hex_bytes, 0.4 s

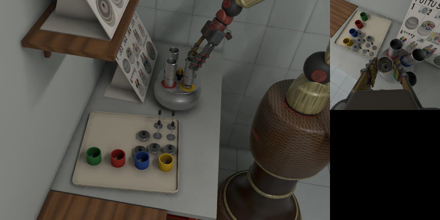R 201 904 1249, -45 87 -18, -37 0 93, 46. Camera 1168, 6 69 72, 100 -9 0

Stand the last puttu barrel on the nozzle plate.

7E280081C800800800B8B
